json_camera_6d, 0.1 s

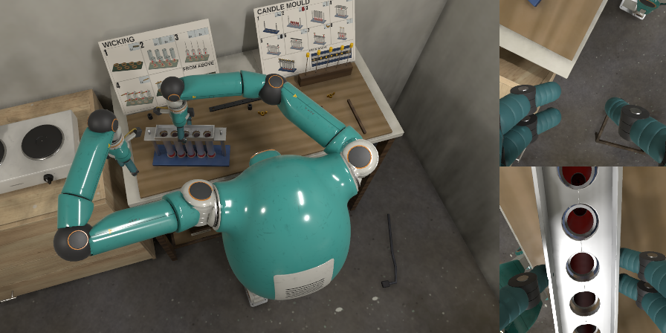R -224 -120 1373, 1 45 89, 2 -89 45, 48, tips 0 -32 145, 12 33 147, -12 33 146. L -371 -1 1221, 1 47 88, 65 66 -36, 35, tips 0 27 146, 12 -25 147, -12 -25 146. Base. Camera 2193, -2 -47 -88
{"right": {"position": [-0.224, -0.120, 1.373], "rotation": [-1.000, -0.015, 0.013, 0.019, -0.890, 0.455], "gripper": 0.048, "thumb": [0.000, -0.032, 0.145], "index": [0.012, 0.033, 0.147], "middle": [-0.012, 0.033, 0.146]}, "left": {"position": [-0.371, -0.001, 1.221], "rotation": [0.756, -0.583, 0.298, 0.654, 0.663, -0.364], "gripper": 0.035, "thumb": [0.000, 0.027, 0.146], "index": [0.012, -0.025, 0.147], "middle": [-0.012, -0.025, 0.146]}, "base": [0.000, 0.000, 0.000]}

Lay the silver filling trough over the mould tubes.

{"right": {"position": [-0.224, -0.119, 1.376], "rotation": [-1.000, -0.015, 0.013, 0.019, -0.890, 0.455], "gripper": 0.033, "thumb": [0.000, -0.005, 0.135], "index": [0.012, 0.010, 0.141], "middle": [-0.012, 0.011, 0.141]}, "left": {"position": [-0.371, -0.001, 1.221], "rotation": [0.756, -0.583, 0.298, 0.654, 0.663, -0.364], "gripper": 0.035, "thumb": [0.000, 0.027, 0.146], "index": [0.012, -0.025, 0.147], "middle": [-0.012, -0.025, 0.146]}, "base": [0.000, 0.000, 0.000]}
